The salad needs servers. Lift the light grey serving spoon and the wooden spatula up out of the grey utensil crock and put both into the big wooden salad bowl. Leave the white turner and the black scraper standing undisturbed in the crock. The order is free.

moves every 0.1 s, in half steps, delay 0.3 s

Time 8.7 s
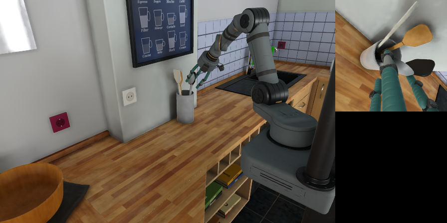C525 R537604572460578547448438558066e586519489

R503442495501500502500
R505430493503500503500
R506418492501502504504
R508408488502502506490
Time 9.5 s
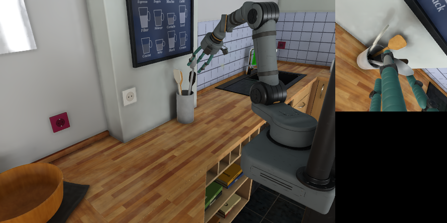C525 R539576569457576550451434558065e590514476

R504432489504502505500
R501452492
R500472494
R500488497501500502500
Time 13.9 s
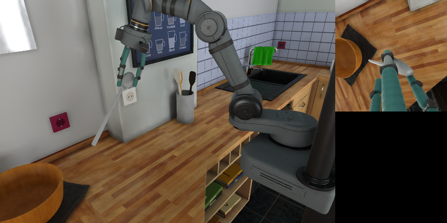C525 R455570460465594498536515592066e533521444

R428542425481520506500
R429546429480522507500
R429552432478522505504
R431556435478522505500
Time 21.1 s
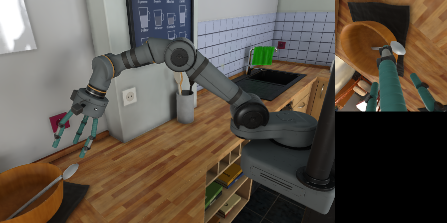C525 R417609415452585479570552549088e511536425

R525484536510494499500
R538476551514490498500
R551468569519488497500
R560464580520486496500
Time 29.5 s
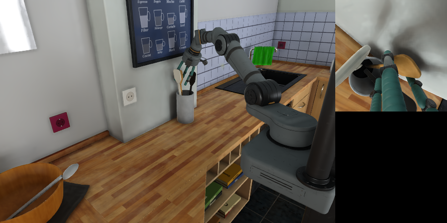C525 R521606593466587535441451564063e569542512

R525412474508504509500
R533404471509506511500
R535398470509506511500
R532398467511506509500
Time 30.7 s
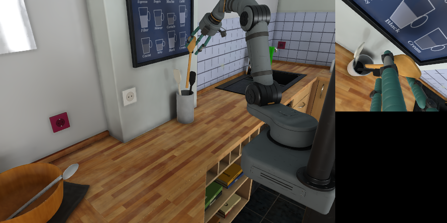C525 R537556578455572553458431559063e584516483

R500500500
hold
hold
hold
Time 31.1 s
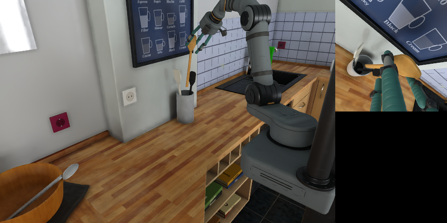C525 R537556578455572553458431559063e584516482

hold
hold
hold
hold
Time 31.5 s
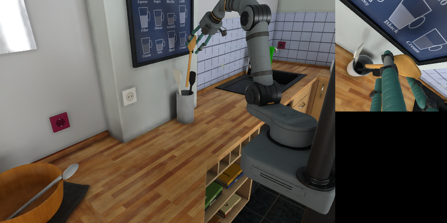C525 R537556578455572553458431559063e584516482

hold
hold
R498500491497502500500
R496500480493502501500
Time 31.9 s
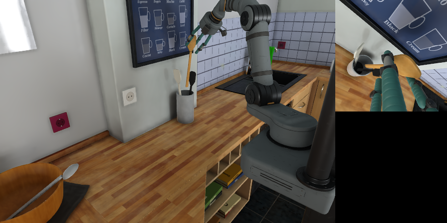C525 R537556578455572553458431559063e584516482

R492500460488504502500
R485502442481506503500
R475504421476510502500
R466506408470512502500
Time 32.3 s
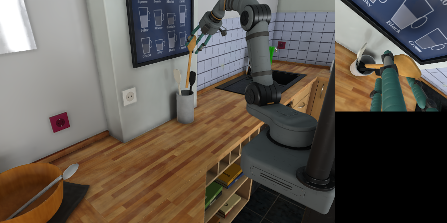C525 R535556572456575550460434564063e584516480

R457508400470512502500
R450508398469512503500
R443510399469512503500
R437510401471512503500
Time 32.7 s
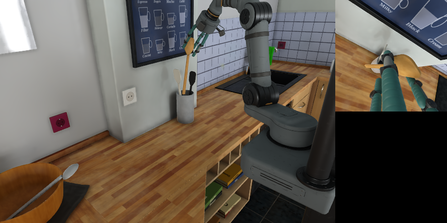C525 R529557555458582539467446577063e580514473

R432512405474512504500
R429514408476512502500
R429514411476512502500
R426514413477510504500
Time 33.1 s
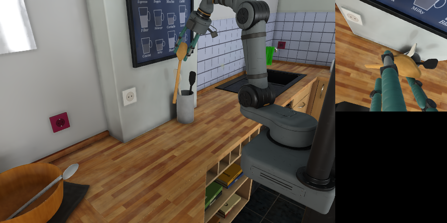C525 R514559531459588524478464591063e574513466

R423516419480510504500
R420518418481510506500
R418518420483510504500
R418518423484510503500e454504474
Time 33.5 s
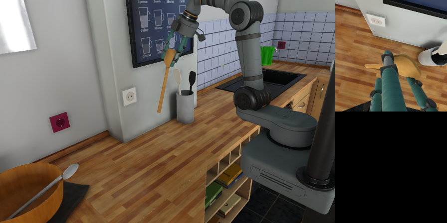C525 R499562515458590514485478596063e567513461

R416520427485512505500e453506472
R415520428485512505500e455506475
R415522428487510506500e455508478
R416522429487510506500e455508478
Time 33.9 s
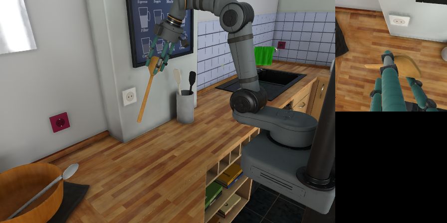C525 R481567498457590507494489599063e557514455

R415526431487510506500e454512476
R413526432490510506500
R413528432490510506500
R413528432491510508500
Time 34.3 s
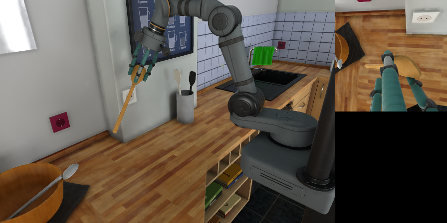C525 R461573481455589501503501600063e546516451

R413530435492510506500
R413532435492508506500
R413536435494508508500
R416538438495510510500
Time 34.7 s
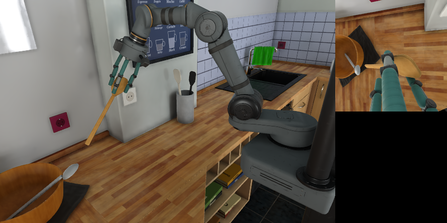C525 R444579468452588499510507599063e534521446

R416538438495510510500
R416540438495510510500
R417544437497508508500
R418546438498508510500
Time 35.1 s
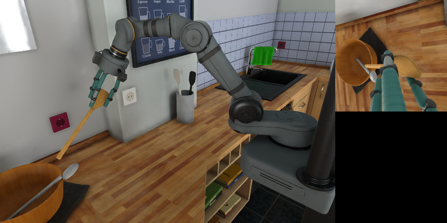C525 R426587454448585498517512598063e522528440

R423548440499508511500
R429548442499508511500
R443542451499506508500
R456534464501504507500
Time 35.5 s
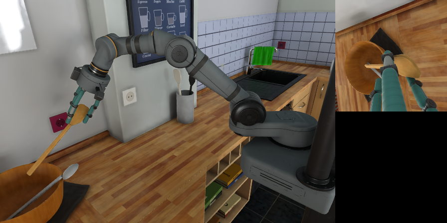C525 R409598440443582500523515596063e509538432

R471522478501504507500
R482512489
R492504497
hold
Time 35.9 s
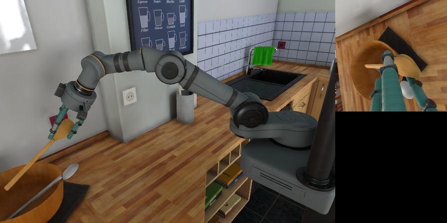C525 R398606431439579503526517595063e503547425

hold
hold
hold
hold
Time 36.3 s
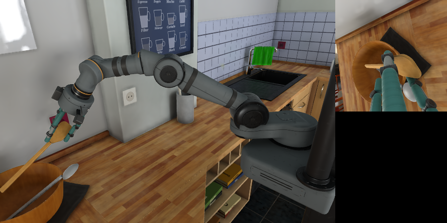C525 R398606431439579503526517595063e502548425

hold
hold
hold
hold
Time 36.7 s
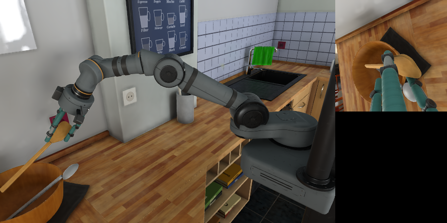C525 R398606431439579503526517595063e502548425

hold
hold
hold
R499510498
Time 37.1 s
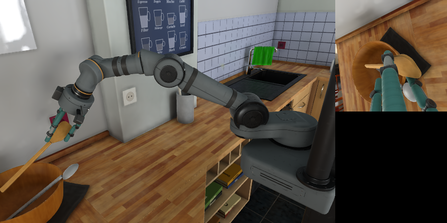C525 R398606431439579503526517595063e502548425

R497522497500502500500
R493540495
R488552492497502500500
R485560492497502500500
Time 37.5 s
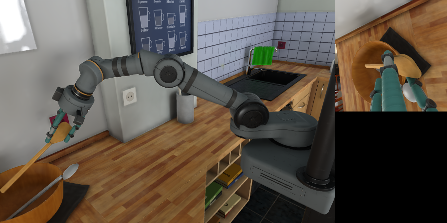C525 R398609431439579503527517595063e502549425

R485558492500502500500
R488552489
R488544489
R491538492
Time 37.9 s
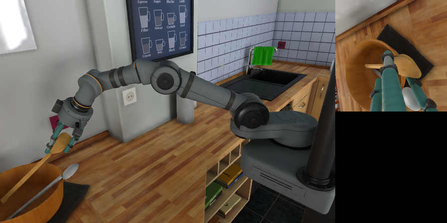C525 R395621429440580503528518594063e499555424

R492534494
R493526495
R495520497
R496514498
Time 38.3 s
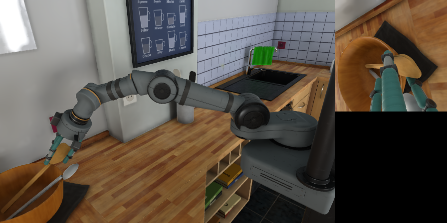C525 R393630427440580504529517594063e496561422

R497508500
hold
hold
hold
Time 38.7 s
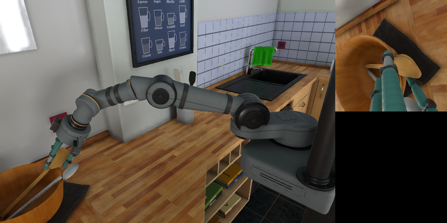C525 R392633427439579503528518594063e495564422

hold
R502500499500500500523
R502498499
hold
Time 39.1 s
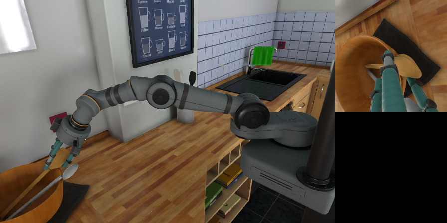C525 R392633427439579503528518594064e495564422

R503496500
R503496500
R503494497
R506492498
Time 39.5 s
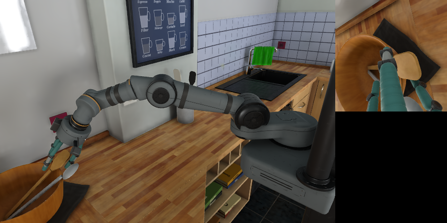C525 R392632426439579503528518594086e496563422

R512486498
R521472500
R531456497499500498540
R541434496499500498540
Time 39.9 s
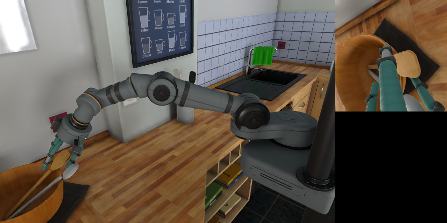C525 R394631426439579503528518594086e497559422

R548416498500500500540e545422488
R544402499502500499536
R534398497
R526408499
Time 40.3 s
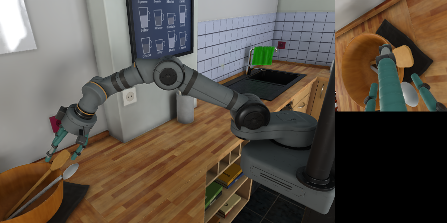C525 R402617426439579503528518594101e505544420

R518424503
R513446500
R507466499
R503486500
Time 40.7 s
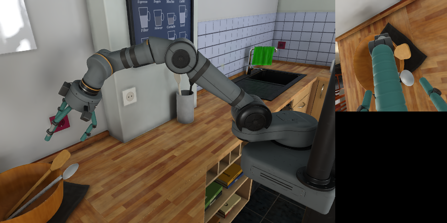C525 R408597426439579503528518594128e512535420

hold
R500500500
hold
hold
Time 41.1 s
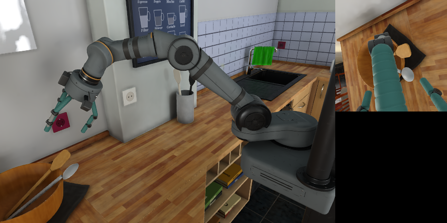C525 R409593426440580503528517594128e513534420

hold
hold
hold
hold
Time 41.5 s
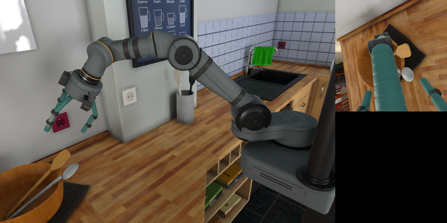C525 R409593425440580503528517594128e513534420

hold
hold
hold
hold
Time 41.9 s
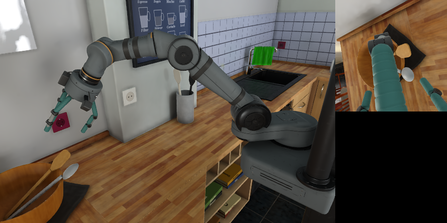C525 R409593425440580503528517594128e513534420

hold
hold
hold
hold
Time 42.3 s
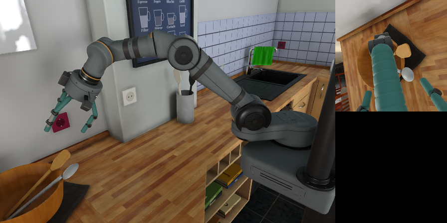C525 R409593425440580503528517594128e513534420

hold
hold
hold
hold
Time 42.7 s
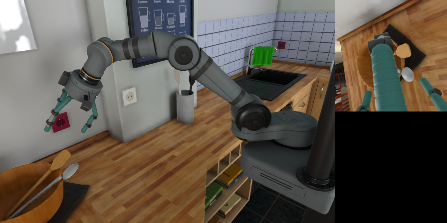C525 R409593425440580503528517594128e513534420

done
